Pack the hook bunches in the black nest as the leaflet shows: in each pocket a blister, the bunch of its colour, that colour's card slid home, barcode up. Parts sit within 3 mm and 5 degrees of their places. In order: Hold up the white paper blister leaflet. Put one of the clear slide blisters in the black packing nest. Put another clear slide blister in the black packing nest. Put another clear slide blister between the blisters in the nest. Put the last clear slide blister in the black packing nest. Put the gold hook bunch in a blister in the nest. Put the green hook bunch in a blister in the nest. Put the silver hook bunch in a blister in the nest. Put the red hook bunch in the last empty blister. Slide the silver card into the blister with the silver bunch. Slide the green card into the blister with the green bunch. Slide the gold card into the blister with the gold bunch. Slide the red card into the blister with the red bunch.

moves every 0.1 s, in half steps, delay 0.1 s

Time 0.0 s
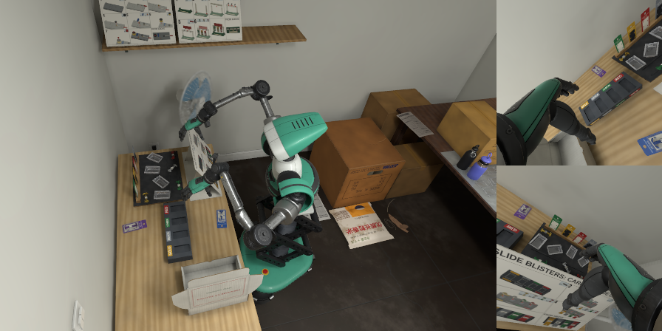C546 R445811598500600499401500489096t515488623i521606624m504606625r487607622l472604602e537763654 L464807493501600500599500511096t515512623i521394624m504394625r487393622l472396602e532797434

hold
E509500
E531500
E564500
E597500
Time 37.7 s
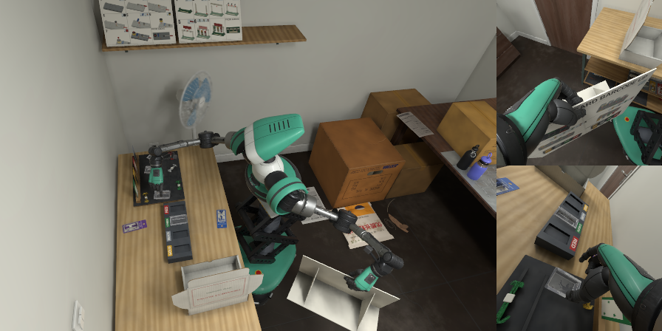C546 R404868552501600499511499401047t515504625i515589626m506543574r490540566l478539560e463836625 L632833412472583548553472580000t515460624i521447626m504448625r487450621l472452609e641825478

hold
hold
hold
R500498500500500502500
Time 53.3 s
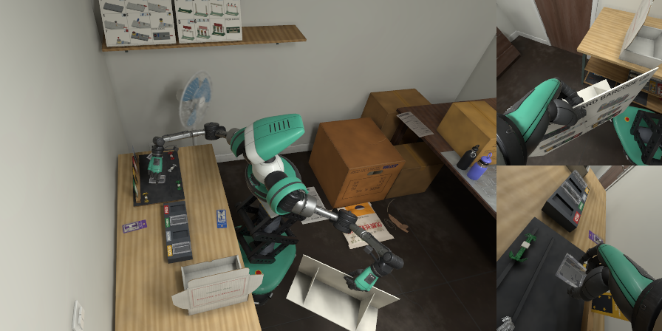C546 R396869571483598499508500400036t515513625i515584626m506543570r490540563l479540556e469830638 L632834412472583548553472580000t515461624i522449626m504448625r488451622l473453609e641825478

R555486390498494500500t500502500
R555488390498494500500
R553488392498494500500
R555488392500494500500
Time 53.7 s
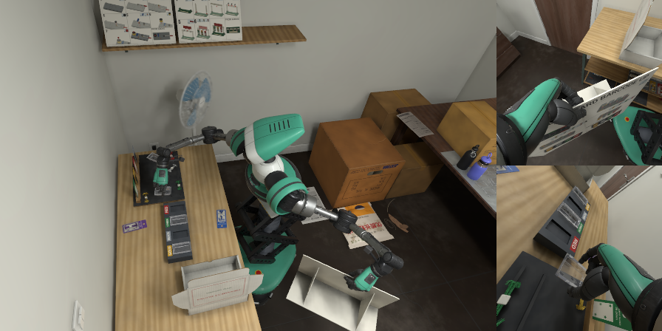C546 R407867550483598498512500401035t516513625i515584626m506543570r490540563l479540556e466834631 L632834412472583548553472580000t515461624i522449626m504448625r488451622l473453609e641825478

R555486390500494500500
R555486390498494500500 Lm500501500l501501499
R555488390498494500500
R555488392
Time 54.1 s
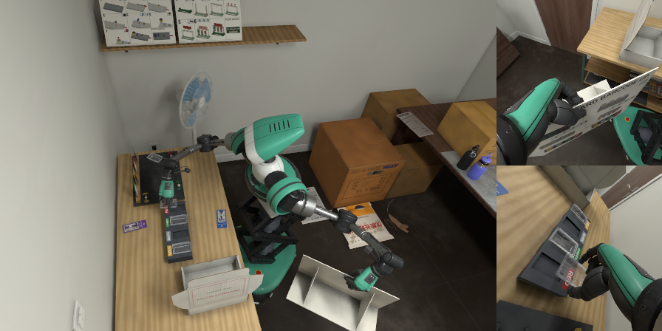C546 R421864523483599497517500401035t516513625i515584626m506543570r490540563l479540556e461839617 L632834412472583548553472580000t515461624i522449626m504448625r488451622l473453609e641825478

R555488392500496500500
R552490396500494500500e483502419
R546496408
R537504423498498500500
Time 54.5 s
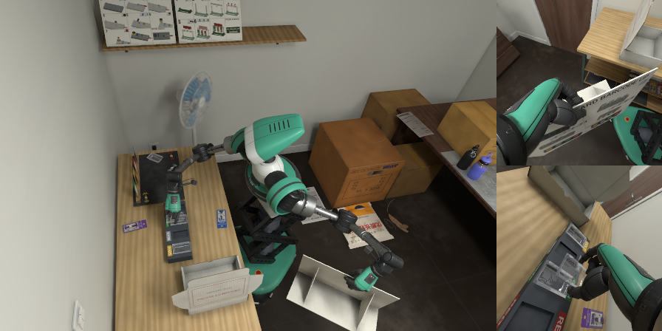C546 R431862502483599497520501402035t516513625i515584626m506543570r490540563l479540556e457841599 L632834412472583548553472580000t515461624i522448626m504448625r488451622l473453608e641825478

R528514445498498500500t499501500
R517518467
R509512486
hold
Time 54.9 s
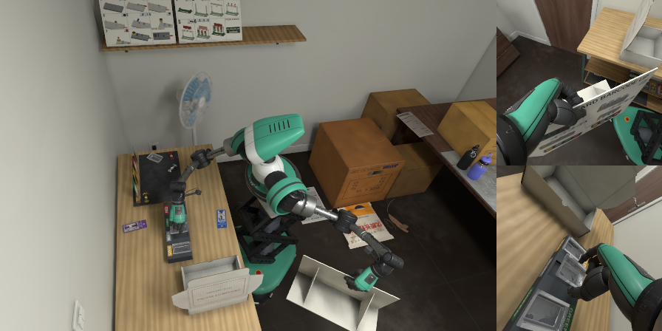C546 R439864486484599497522501402035t515513625i515584626m506543570r490540563l479540556e457842589 L632834412472583548553472580000t515461624i522448626m504448625r488451622l473453608e641825478

hold
R498500502
hold
hold
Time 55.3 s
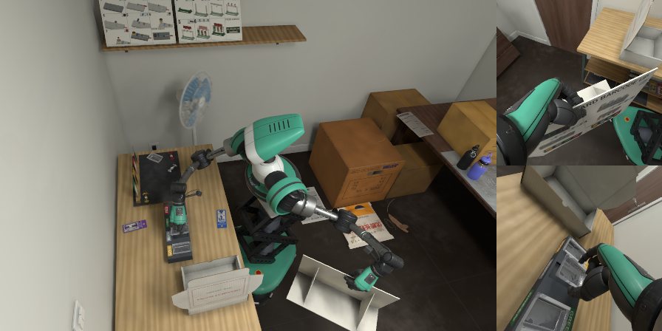C546 R440865486483599496522500402035t515513625i515584626m506543570r490540563l479540556e457842588 L632834412472583548553472580000t515461624i522448626m504448625r488451622l473453608e641825478

R500500500
hold
R500502500
R504514502498496500500
R506526504498494500500t501502500
R504530504
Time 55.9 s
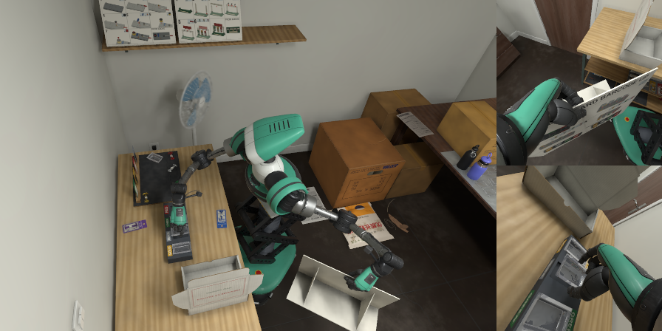C546 R440867486484599495524499403035t515513625i515584626m506543570r490540563l479540556e457843589 L632834412472583548553472580000t515461624i522448626m504448625r488451622l473453608e641825478

R502526502 Lm500502499r501504498l499501500
R502522502
R500518500t500501499
R496510500
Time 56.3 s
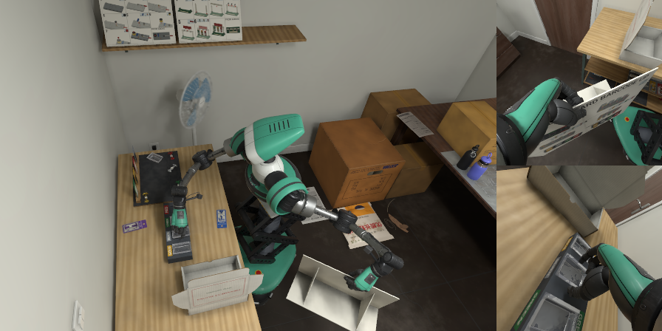C546 R441873487484599495525499403035t516514625i515584626m506543570r490540563l479540556e459845590 L632834412472583548553472580000t515461624i522448626m504448625r488451622l472453609e641825478

R494502498i501498500
R494500498t500502500
R494500500
R496502502
